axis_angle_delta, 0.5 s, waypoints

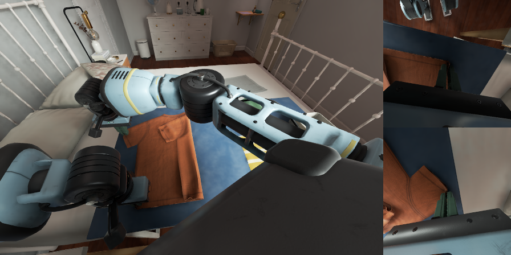R 643 22 815, 14 -4 -99, 43 90 2, 4. L 358 52 814, 0 0 -100, 41 91 0, 6. Base. Head -31 49. Camera 203 -41 1233, 56 -34 -75, -52 -85 0

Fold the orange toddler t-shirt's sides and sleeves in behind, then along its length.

right position: 0.0 0.0 -0.2; rotation: 0.98 -0.18 -0.02 0.5; gripper: 0.5
left position: 0.1 0.1 -0.3; rotation: 0.96 0.27 -0.01 0.5; gripper: 0.3
base: 0.0 0.0 0.0
head: 0.1 0.0
